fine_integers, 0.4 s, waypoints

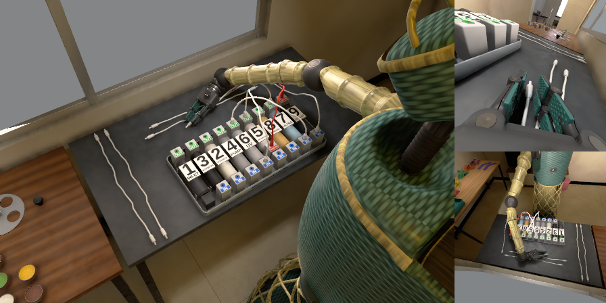R 881 -60 30, -18 91 -38, 98 19 0, 25. Base. Camera -22 521 1295, 43 -38 -82, -64 -77 2
88051,-6037,3002,-13148,-15983,-8853,2469,0,0,0

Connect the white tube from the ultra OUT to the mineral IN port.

87975,-5954,2660,-13168,-16034,-8835,39,-4,0,1
